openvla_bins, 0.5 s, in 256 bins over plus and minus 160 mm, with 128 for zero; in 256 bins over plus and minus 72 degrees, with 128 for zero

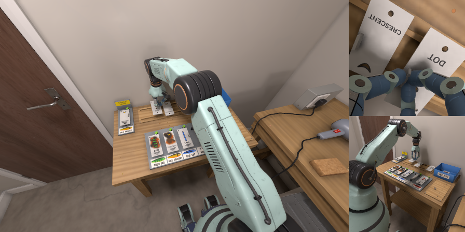R -96 -73 801, 0 65 76, -96 20 -17, 1, tips 0 -10 146, 6 5 145, -6 5 144. Base. Head -16 50. Camera 621, 0 -64 -77

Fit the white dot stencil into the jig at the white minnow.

162 134 96 128 128 128 0 128 128 128 128 128 128 128 128 128 128 128 128 128 128
